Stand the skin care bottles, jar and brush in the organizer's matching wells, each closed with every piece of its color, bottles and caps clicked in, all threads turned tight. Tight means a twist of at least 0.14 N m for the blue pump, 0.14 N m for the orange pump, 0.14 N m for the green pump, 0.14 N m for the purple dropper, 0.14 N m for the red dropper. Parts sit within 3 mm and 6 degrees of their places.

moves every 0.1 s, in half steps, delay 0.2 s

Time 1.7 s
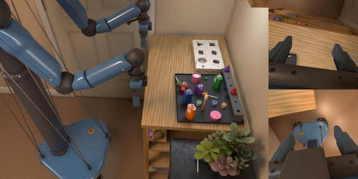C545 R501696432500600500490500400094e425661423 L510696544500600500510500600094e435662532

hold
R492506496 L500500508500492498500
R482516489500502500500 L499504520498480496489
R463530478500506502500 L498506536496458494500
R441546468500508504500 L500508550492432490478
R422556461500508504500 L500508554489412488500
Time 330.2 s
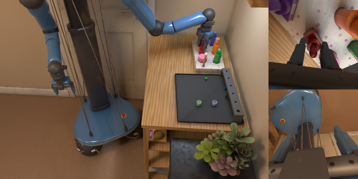C545 R386752494496599513400497493094e366679561 L606727568500600500579500439036e528683560

L500498500500386500500
L500498500500386500500
L500500500500386500500
L500500500500386500500
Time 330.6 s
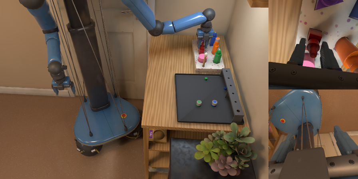C545 R386752494496599513400497493094e366679561 L606727568500600500599500511036e528683560

L500500500500386500500
L500498500500388500500
L500498500500386500500
L500500500500386500500
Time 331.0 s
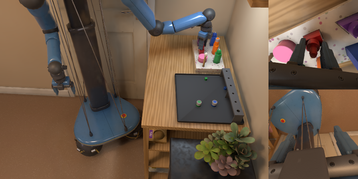C545 R386752494496599513400497493094e366679561 L606727568500600500546500589036e528683560

L498500500500386500500
L498500500500386500500
L500500500500386500500
L500498500500386500500
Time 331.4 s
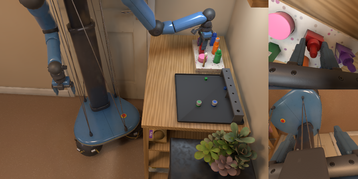C545 R386752494496599513400497493094e366679561 L606727568500600500461500592036e528683560

L500498500500386498500
L500500500500388498500
L500500500500386500500
L500498500500386500500
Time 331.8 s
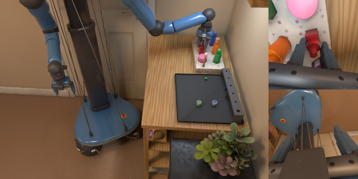C545 R386752494496599513400497493094e366679561 L606727568500600500404500529036e528683560

L500498500500386500483
L500500500500386500500
L500500500500394498500
L500500500500436498500
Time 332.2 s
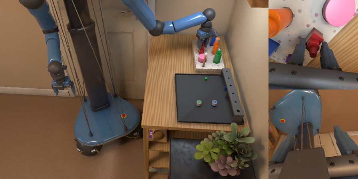C545 R386752494496599513400497493094e366679561 L606727568500600500411500454036e528683560

L498500500500478500500
hold
hold
hold
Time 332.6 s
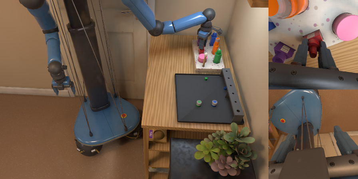C545 R386752494496599513400497493094e366679561 L606727568500600500437500423027e528683560

hold
L500500500500550500500
L500500500500598502500
L500500500500612502500
L500500500500612500500
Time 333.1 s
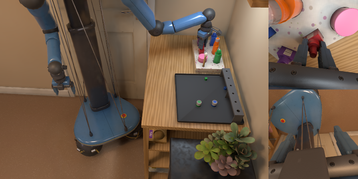C545 R386752494496599513400497493094e366679561 L606727568500600500413500451027e528683560

L500500500500614500500
L500500500500614502500
L500500500500614502500
L500500500500614500500
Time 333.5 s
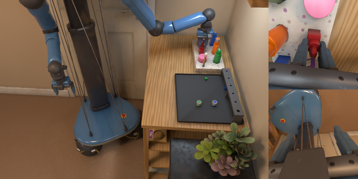C545 R386752494496599513400497493094e366679561 L606727568500600500403500525027e528683560

L500500500500614500500
L500500500502614502500
L500500500502616500500
L500500500500618500500
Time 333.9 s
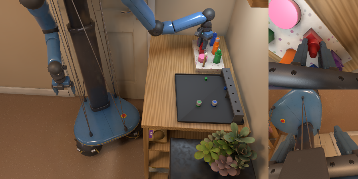C545 R386752494496599513400497493094e366679561 L606727568500600500466500594028e528683560

L500500500500616502500
L500500500502616500500
L500500500500616500500
L500500500500618500500
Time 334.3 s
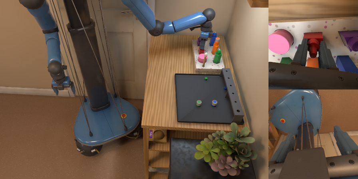C545 R386752494496599513400497493094e366679561 L606727568500600500541500591028e528683560

L500500500502618500500
L500500500500616500500
L500498498500618500500
L500498500500616500500
